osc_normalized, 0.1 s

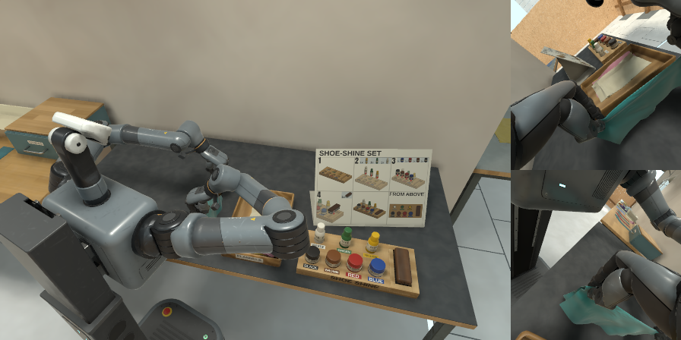R 296 -93 138, 0 4 -100, -27 96 3, 0, tips 18 37 123, 24 52 125, 6 46 124, -14 43 56. L 493 -43 138, 0 -3 -100, -27 96 -2, 0, tips 18 -33 122, 23 -46 124, 6 -40 121, -14 -43 56. Base. Camera -230 -667 994, 64 40 -66, 51 -86 -3

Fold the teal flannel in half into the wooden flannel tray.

[0.000, 0.000, 0.000, 0.000, 0.000, 0.000, 1.00, 0.000, 0.000, 0.000, 0.000, 0.000, 0.000, 0.000, 0.000, 0.000, 0.000, 0.000, 0.000, 0.000, 0.000, 0.000, 0.000, 0.000, 0.000, 1.00, 0.000, 0.000, 0.000, 0.000, 0.000, 0.000, 0.000, 0.000, 0.000, 0.000, 0.000, 0.000, 0.000, 0.000, 0.000]
